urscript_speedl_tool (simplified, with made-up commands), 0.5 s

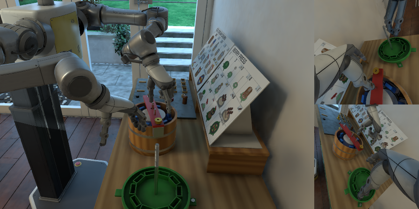R -100 407 542, 0 100 0, 78 0 63, 104, tips 9 -10 133, 25 112 135, 6 113 135, -11 113 131. L 16 416 726, 0 100 0, -68 0 73, 58, tips 10 0 134, 16 -102 136, 6 -47 80, -11 -44 71. Base. Camera 1463, 1 50 87, 100 -2 0

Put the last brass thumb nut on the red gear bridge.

right: speedl(in_tool([0.000, 0.001, 0.000, 0.00, 0.00, 0.00]), a=5)
right: rq_move(0)
right: set_thumb([0.000, 0.000, 0.000])
right: set_index([0.000, 0.000, 0.000])
right: set_middle([0.000, 0.000, 0.000])
right: set_ring([0.000, 0.000, 0.000])
left: speedl(in_tool([-0.194, 0.141, 0.043, 0.00, -0.02, -0.20]), a=5)
left: rq_move(179)
left: set_thumb([0.005, -0.032, 0.000])
left: set_index([0.000, 0.032, 0.001])
left: set_middle([0.000, 0.000, 0.000])
left: set_ring([0.000, 0.000, 0.000])
set_base([0.000, 0.000, 0.000])
